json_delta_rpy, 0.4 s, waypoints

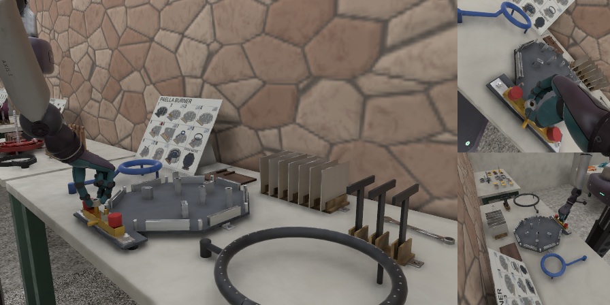R 210 -134 896, 0 0 -100, 84 54 0, 15, tips 17 33 123, 23 64 125, 6 62 125, -10 43 56, -22 41 51. Base. Camera 157 -1024 1189, 41 89 -22, 91 -42 -2

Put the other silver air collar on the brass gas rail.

{"arm": {"position": {"x": -0.3, "y": 0.2, "z": -19.8}, "grip": 0.01, "thumb": {"thumb_x": 0.0, "thumb_y": 14.0, "thumb_z": -4.0}, "index": {"index_x": -1.3, "index_y": -8.2, "index_z": -2.6}, "middle": {"middle_x": 0.0, "middle_y": -4.0, "middle_z": -2.0}, "ring": {"ring_x": -0.1, "ring_y": 0.3, "ring_z": -0.2}, "little": {"little_x": 0.7, "little_y": -0.9, "little_z": 0.8}}}
